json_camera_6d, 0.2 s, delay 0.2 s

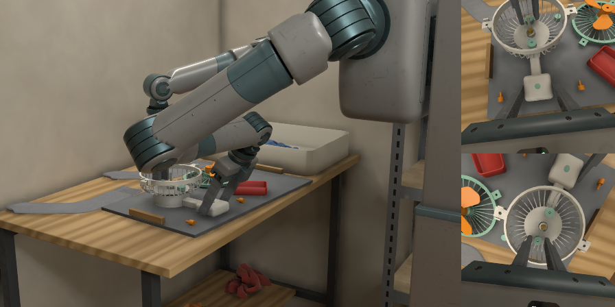R -199 68 1718, 0 97 25, -41 23 -88, 33. L -45 139 1615, -40 77 51, 60 -20 77, 72. Base. Camera 569, 0 -97 -25
{"right": {"position": [-0.199, 0.068, 1.718], "rotation": [0.911, 0.106, -0.398, -0.412, 0.226, -0.883], "gripper": 0.033}, "left": {"position": [-0.045, 0.139, 1.615], "rotation": [-0.691, -0.613, 0.384, 0.603, -0.196, 0.773], "gripper": 0.072}, "base": [0.000, 0.000, 0.000]}

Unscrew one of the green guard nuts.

{"right": {"position": [-0.199, 0.069, 1.719], "rotation": [0.095, 0.250, -0.964, -0.995, 0.023, -0.092], "gripper": 0.033}, "left": {"position": [-0.045, 0.139, 1.615], "rotation": [-0.689, -0.616, 0.381, 0.602, -0.195, 0.774], "gripper": 0.061}, "base": [0.000, 0.000, 0.000]}
